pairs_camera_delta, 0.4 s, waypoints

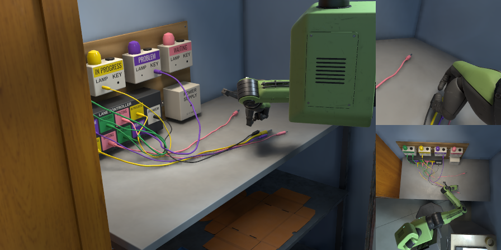R 232 -6 1621, -2 79 61, 59 -48 65, 1, tips 17 35 106, 18 59 108, 7 44 74, -10 40 66. Base. Camera 1455, -6 -93 -36

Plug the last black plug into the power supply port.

position x=+8 y=+16 z=-2 rotation rx=-0.8 ry=+3.8 rz=+3.3 thumb thumb_x=+0 thumb_y=+0 thumb_z=+0 index index_x=+0 index_y=+0 index_z=+0 middle middle_x=+0 middle_y=+0 middle_z=+0 ring ring_x=+0 ring_y=+0 ring_z=+0
